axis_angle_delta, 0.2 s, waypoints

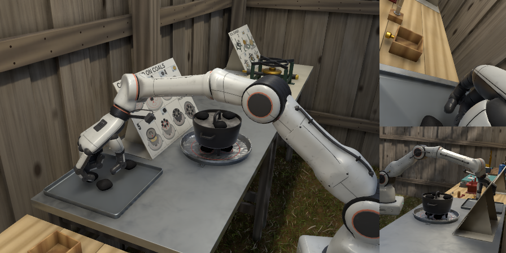R 776 -185 38, 1 0 -100, 75 67 0, 29, tips 23 31 155, 23 102 157, 9 62 106, -14 57 94, -30 56 84. Base. Camera 428 708 638, 8 -90 -42, -99 -10 2

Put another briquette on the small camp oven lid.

position: 0.0 0.0 -1.3; gripper: 2.9; thumb: 0.0 0.0 0.0; index: 0.0 0.0 0.0; middle: 0.0 0.0 -0.1; ring: 0.0 0.0 0.0; little: 0.0 0.0 0.0
base: 0.0 0.0 0.0
